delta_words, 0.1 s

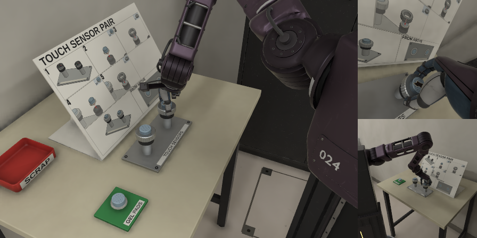R -34 550 732, 0 100 0, -20 0 98, 47, tips 13 9 105, 20 68 105, 5 69 106, -8 34 55, -18 33 50. Base. Camera 630, 0 63 77, 100 0 0

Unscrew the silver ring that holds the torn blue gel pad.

R right 1 near 1 ccw 2 close 17t502528494i499488498m500488496r500500498l501500498 B500500500
